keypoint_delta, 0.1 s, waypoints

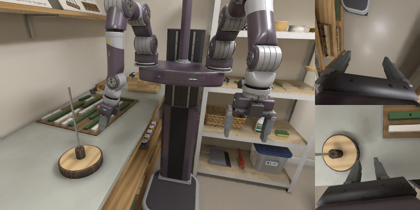R -232 410 715, -33 94 4, 15 1 99, 38. L 271 292 471, 0 100 0, 98 0 -22, 94. Base. Camera 531, 1 39 92, 100 -2 0

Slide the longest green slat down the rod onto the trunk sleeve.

R465499528521508505536507502 L500500500500500500500500500 B500500500
